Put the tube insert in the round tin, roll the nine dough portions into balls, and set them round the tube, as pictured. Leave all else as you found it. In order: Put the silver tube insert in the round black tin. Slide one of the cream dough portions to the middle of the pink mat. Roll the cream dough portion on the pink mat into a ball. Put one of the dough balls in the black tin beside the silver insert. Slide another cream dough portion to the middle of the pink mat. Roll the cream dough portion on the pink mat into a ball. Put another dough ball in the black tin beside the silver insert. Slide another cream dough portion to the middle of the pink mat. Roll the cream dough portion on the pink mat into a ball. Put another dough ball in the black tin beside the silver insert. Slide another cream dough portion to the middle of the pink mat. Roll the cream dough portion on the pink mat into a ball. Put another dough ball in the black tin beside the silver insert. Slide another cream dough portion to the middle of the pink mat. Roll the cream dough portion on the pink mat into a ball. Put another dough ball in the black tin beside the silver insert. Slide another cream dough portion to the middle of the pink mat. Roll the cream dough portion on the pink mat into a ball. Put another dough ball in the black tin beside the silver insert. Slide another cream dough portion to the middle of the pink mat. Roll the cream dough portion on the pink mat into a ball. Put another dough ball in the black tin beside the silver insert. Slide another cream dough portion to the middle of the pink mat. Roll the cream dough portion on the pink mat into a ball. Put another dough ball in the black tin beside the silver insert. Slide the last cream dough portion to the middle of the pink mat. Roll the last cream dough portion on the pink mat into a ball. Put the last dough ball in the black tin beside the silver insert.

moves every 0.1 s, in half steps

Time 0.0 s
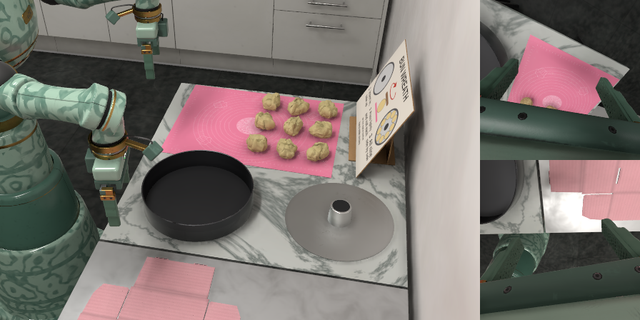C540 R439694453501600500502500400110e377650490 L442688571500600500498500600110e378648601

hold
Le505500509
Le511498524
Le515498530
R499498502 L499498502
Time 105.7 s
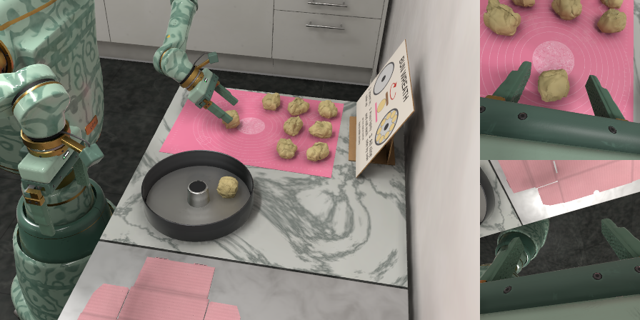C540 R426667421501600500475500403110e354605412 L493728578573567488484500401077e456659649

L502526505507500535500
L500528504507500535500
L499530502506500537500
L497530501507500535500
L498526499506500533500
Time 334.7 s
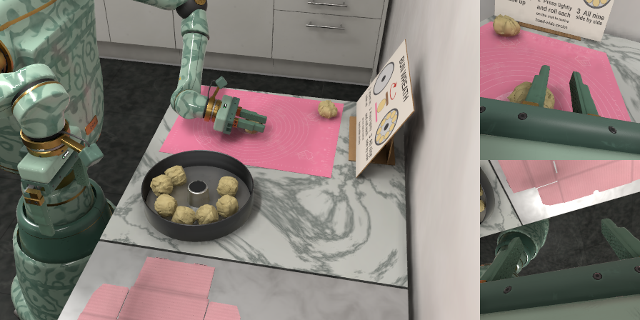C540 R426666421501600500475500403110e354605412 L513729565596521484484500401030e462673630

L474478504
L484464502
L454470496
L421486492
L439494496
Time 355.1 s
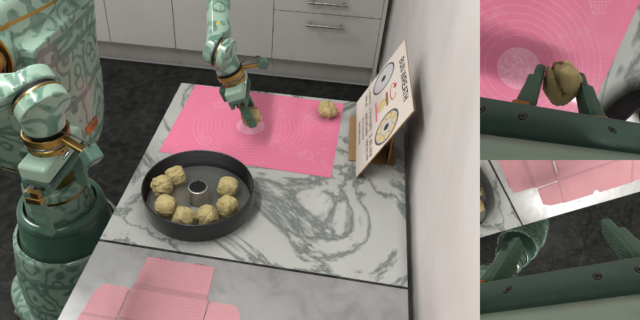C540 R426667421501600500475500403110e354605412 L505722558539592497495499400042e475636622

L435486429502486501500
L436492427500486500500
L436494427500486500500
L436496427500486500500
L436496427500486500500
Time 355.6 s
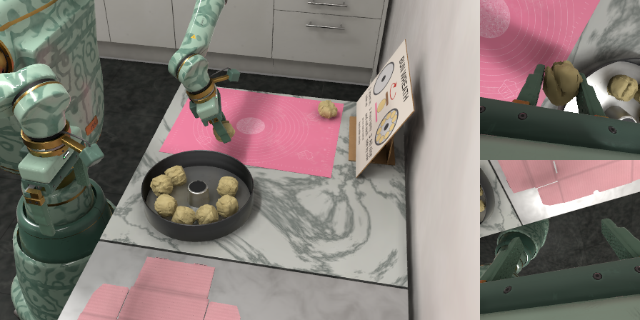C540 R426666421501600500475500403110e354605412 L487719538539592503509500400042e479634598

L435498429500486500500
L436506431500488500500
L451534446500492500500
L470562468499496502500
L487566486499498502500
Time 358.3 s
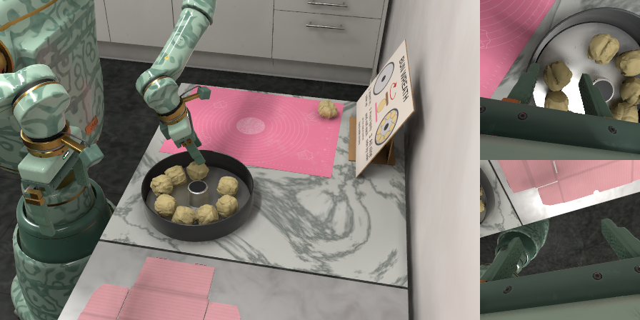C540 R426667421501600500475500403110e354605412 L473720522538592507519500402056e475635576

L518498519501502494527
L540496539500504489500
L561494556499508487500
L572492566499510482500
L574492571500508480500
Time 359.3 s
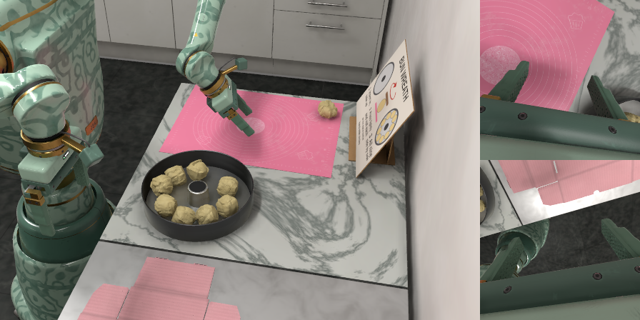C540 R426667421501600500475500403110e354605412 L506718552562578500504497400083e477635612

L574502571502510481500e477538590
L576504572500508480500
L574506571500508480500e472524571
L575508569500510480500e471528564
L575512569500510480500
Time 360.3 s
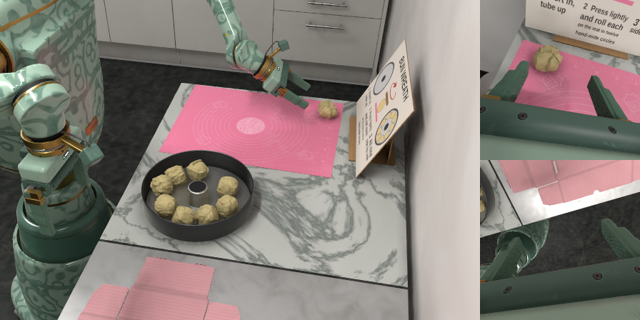C540 R426666421501600500475500403110e354605412 L546723590584553488486500401083e465648641

L525506524
hold
hold
hold
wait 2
L501498498
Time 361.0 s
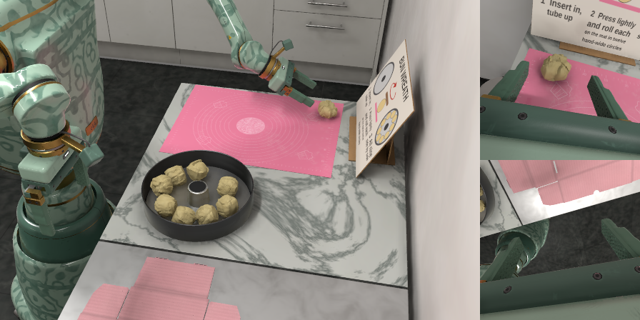C540 R426667421501600500475500403110e354605412 L549724593585550487484500401083e465650641

hold
L501498498
hold
L500500500
hold
L512504498
L536512498
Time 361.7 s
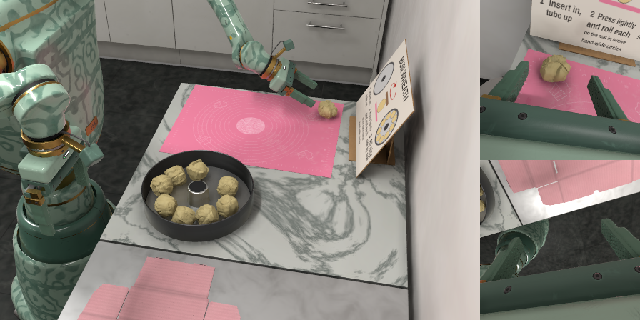C540 R426666421501600500475500403110e354605412 L550724592585550487484500401083e465650640

L551528498
L550546495
L536552496
L520542498
L509524499
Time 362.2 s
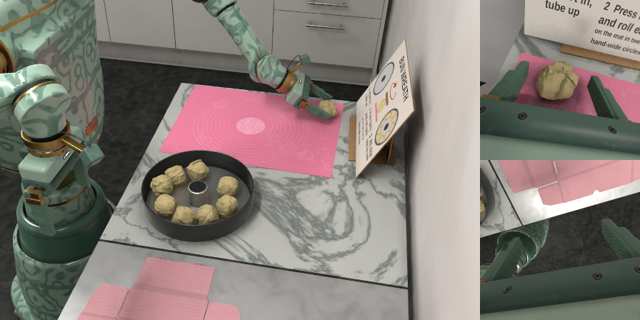C540 R426667421501600500475500403110e354605412 L562735591585551487484500401083e469660629

L503508499
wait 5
L499498502
hold
hold
hold
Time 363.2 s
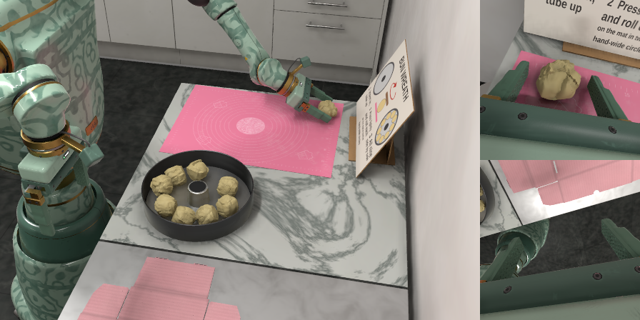C540 R426666421501600500475500403110e354605412 L562736591585550487484500401083e469661628

L499500502500500500460
L499500502500500500460
L500498500500500500474
Le502496496
hold
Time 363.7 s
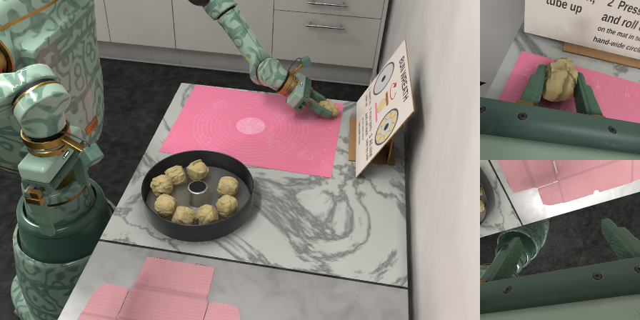C540 R426666421501600500475500403110e354605412 L562736591585550487484500401038e469660627

hold
hold
hold
L481478503
L459460504
L429466502
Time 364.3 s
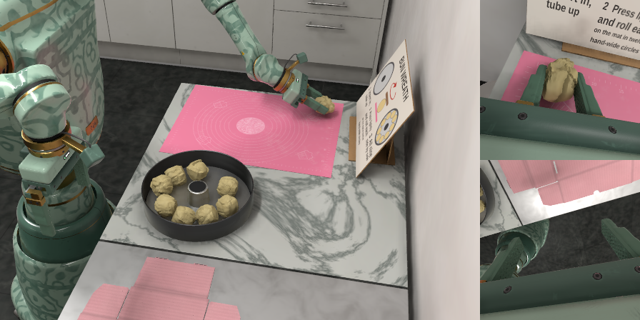C540 R426667421501600500475500403110e354605412 L558732592585551487485500401037e468656633

L404484496e470480559
L393494487e470494550
L393500476e476502535
L393502470e481510524
L396502464e485514515
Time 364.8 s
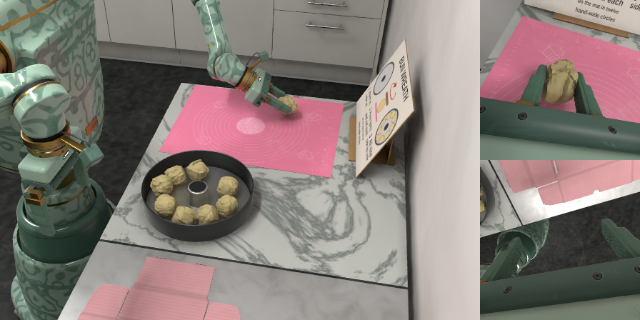C540 R426667421501600500475500403110e354605412 L533730588585551487484500401037e461655644

L396502462
L398504463
L406508466
L417516471
L441522481
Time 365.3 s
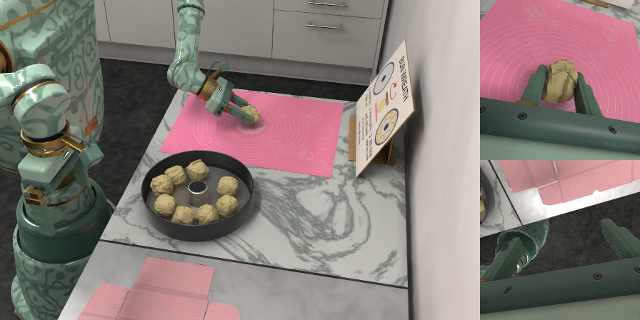C540 R426667421501600500475500403110e354605412 L504733578585551487485500401037e458663644

L465524490
L486516496
L496504498
hold
hold
L500500500500500500533
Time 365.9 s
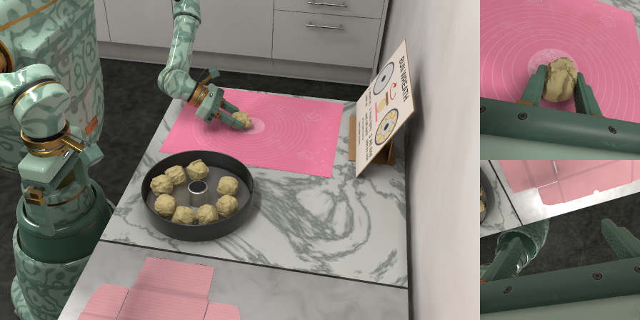C540 R426666421501600500475500403110e354605412 L500736577585550487485500401037e457667643

hold
hold
hold
L497496501499502497500
L493484501497502488500
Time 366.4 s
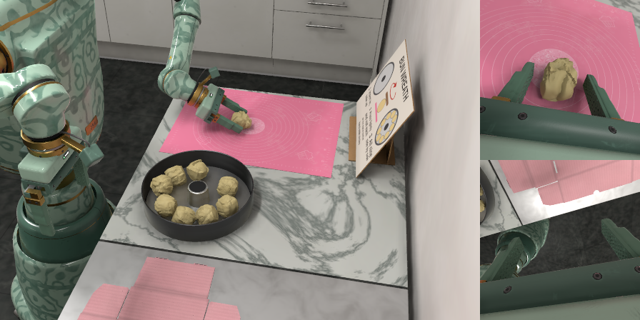C540 R426667421501600500475500403110e354605412 L500736577586550486484500401070e457667643

L488470502496500479500
L488462502496498474500e490512502
L488462503497500472500e491514501
L486462503496500470500e488516503
L486464503496500474500
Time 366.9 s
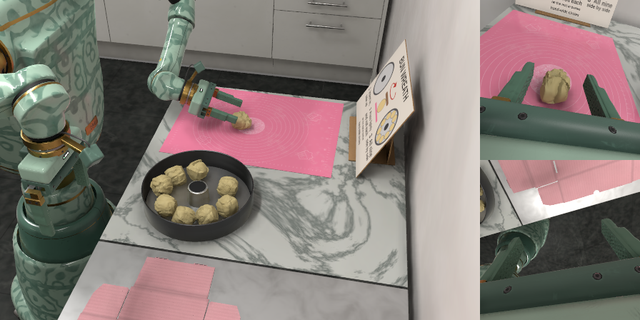C540 R426667421501600500475500403110e354605412 L497728577594531485484500401070e454670644

L491476501496500483500
L497492501
hold
hold
L500500500500500500460
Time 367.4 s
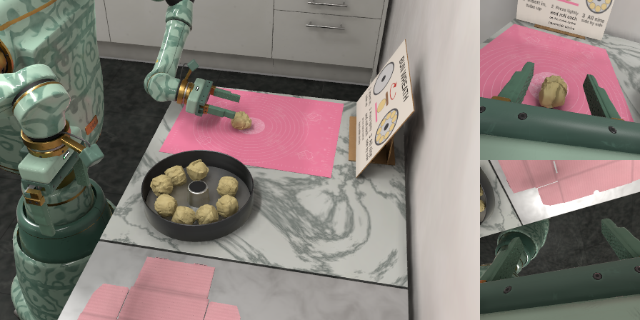C540 R426667421501600500475500403110e354605412 L495724577597521484484500401070e453672645

hold
hold
L497498501
L500500500
L512512497
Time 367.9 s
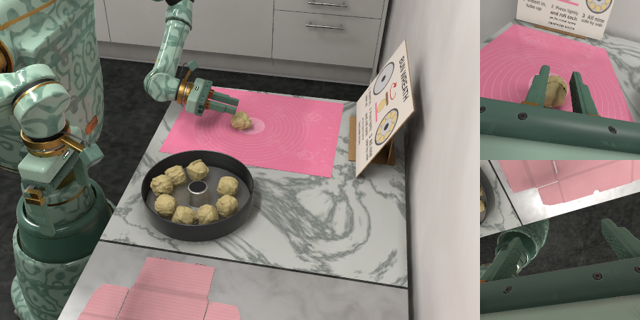C540 R426666421501600500475500403110e354605412 L495724577597521484484500401030e453672645

L522524494
L515530496
L504528500
L502514512
L509500524
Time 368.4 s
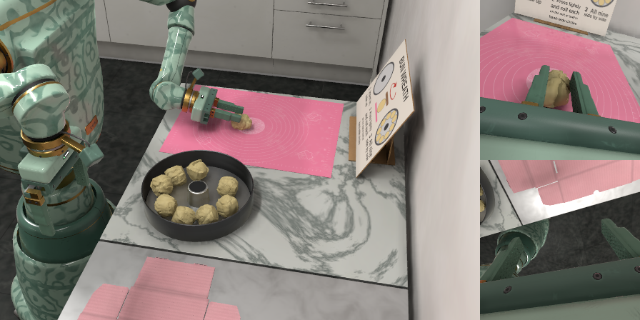C540 R426666421501600500475500403110e354605412 L499730577597521484484500401030e454674642

L531498535
L556502541e512466512
L579506525
L594510499
L589512464
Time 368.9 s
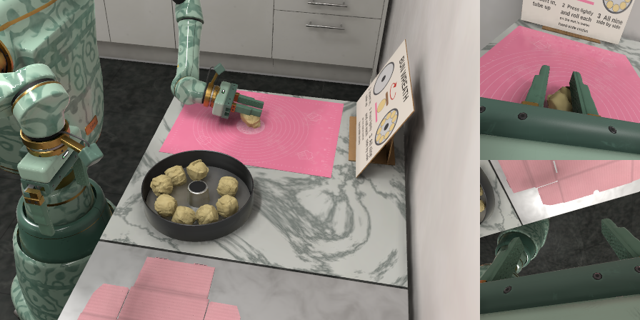C540 R426666421501600500475500403110e354605412 L516730583597520484484499401030e458668642

L566512437
L522504418e528522436
L473498415e516526446
L432492436e497530472
L406490464e482532497
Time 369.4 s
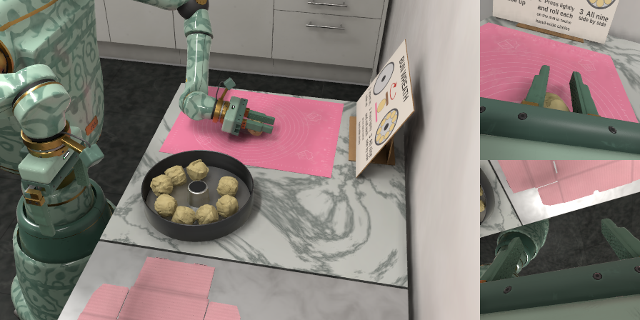C540 R426667421501600500475500403110e354605412 L517731565596521484484500401030e463673629

L401490503e473526523
L408490537e466514544
L436494568
L471498588
L518502586
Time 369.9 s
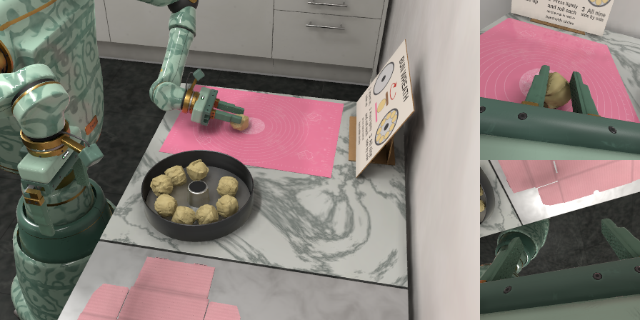C540 R426666421501600500475500403110e354605412 L499729576596521484484500401030e455673642

L559502571
L585506541e518466503
L595512506e533482475
L587512465e536502450
L567510435e536514435
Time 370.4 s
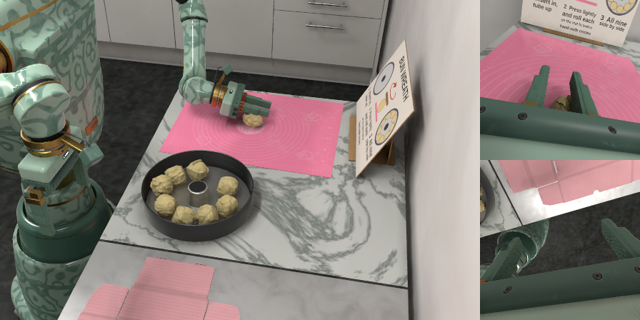C540 R426666421501600500475500403110e354605412 L520731582597520484484499401030e459667640

L527504416e528524434
L487498409e518530442
L445494424e502532464
L416492451e488534486
L402490491e474528515
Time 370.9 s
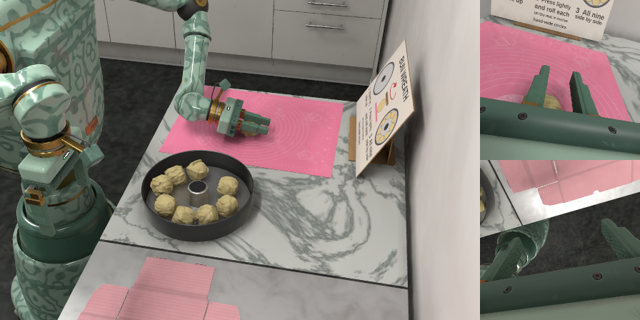C540 R426667421501600500475500403110e354605412 L514730563596521484484500401030e462674629

L404490526e466520538
L427496560e466502555
L454504583e466484564
L499502589e479464560
L542500581e491454546
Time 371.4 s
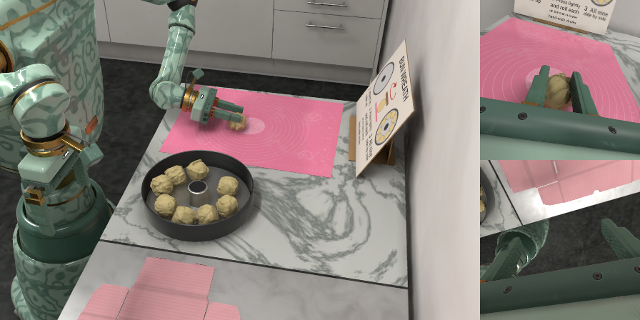C540 R426666421501600500475500403110e354605412 L499729578596521484484500401030e455672643

L572502550e507462518
L583506520
L565506500
L541500491
L518480493
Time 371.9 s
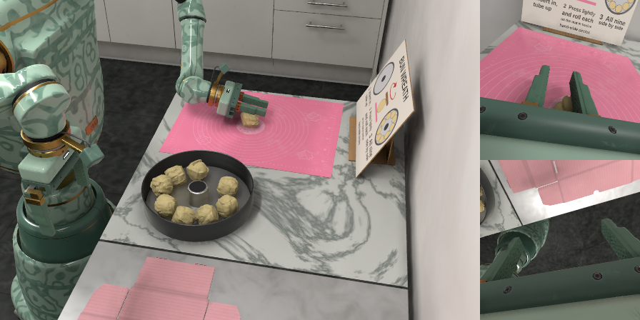C540 R426667421501600500475500403110e354605412 L517730584597521484484499401030e458667643

L499462493
L468468478
L440484461e500516489
L425492451
L429494452
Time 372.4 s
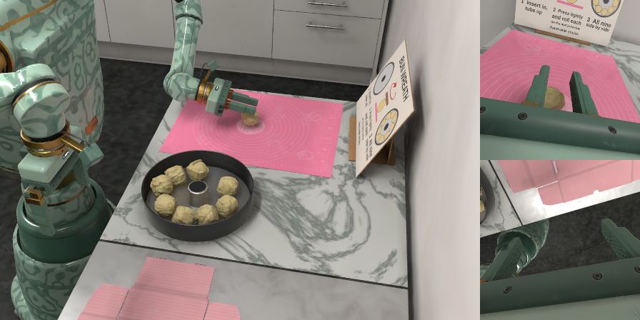C540 R426666421501600500475500403110e354605412 L507724576596521484484500401030e458668642

L458496471
L487500490
hold
hold
L511504531
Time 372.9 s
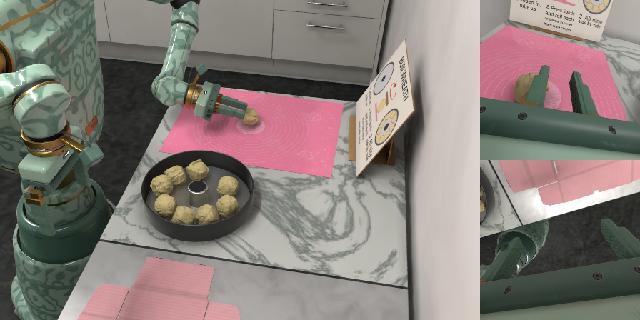C540 R426666421501600500475500403110e354605412 L501724572597521484484500401030e457672640

L520510554
L515524541
L507532518
L508518521
L518502538e497478518
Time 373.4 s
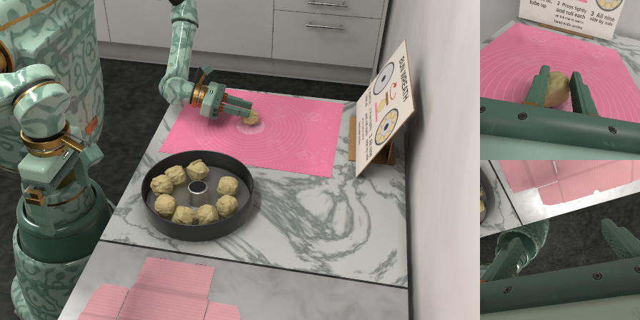C540 R426667421501600500475500403110e354605412 L505729582597521484484500401030e455669645

L549500547e505466513
L578506542e512472503
L593510511e525486478
L593512477e537500455
L570512438e539516434
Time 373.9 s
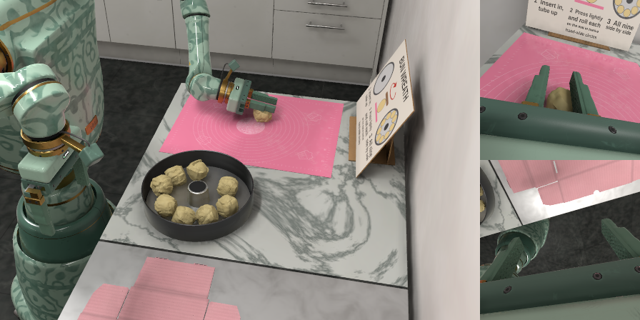C540 R426666421501600500475500403110e354605412 L525730587597520484484500401030e460664641

L539512414e533526427
L493502410e521528441
L450492418e507528464
L418488448e491526492
L401488482e478526515
